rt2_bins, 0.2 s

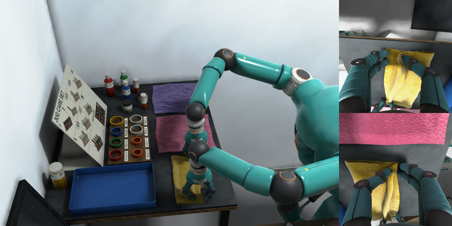R 562 -93 21, -4 1 -100, -100 7 4, 19, tips 0 -18 145, 12 17 147, -12 17 147. L 600 109 21, -2 -1 -100, 100 -7 -2, 30, tips 0 25 146, 12 -22 146, -12 -22 146. Base. Camera 828 978 1110, -12 -78 -61, -99 17 -3

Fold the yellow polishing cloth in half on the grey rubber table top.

0 126 128 128 128 128 128 221 128 129 128 128 128 128 128 128 128 124 129 128 128 128 128 199 128 128 128 128 128 128 128 128 128 128 128 128
